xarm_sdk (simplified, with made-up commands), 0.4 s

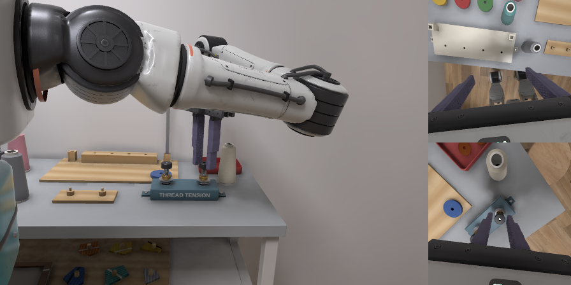R 336 -485 87, 0 0 -100, -91 -41 0, 35. L 369 53 208, 0 0 -100, 0 -100 0, 128. Base. Camera -343 -218 316, 89 -38 -24, -38 -92 6
right.set_servo_cartesian([335.8, -485.1, 87.2, -179.9, 0.1, -65.6])
right.set_gripper_position(235)
left.set_servo_cartesian([368.7, 53.4, 207.8, -180.0, 0.0, 0.0])
left.set_gripper_position(850)
base.move(0.0, 0.0, 0.0)

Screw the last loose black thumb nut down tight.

right.set_servo_cartesian([335.5, -486.1, 87.2, -179.8, 0.0, -10.3])
right.set_gripper_position(89)
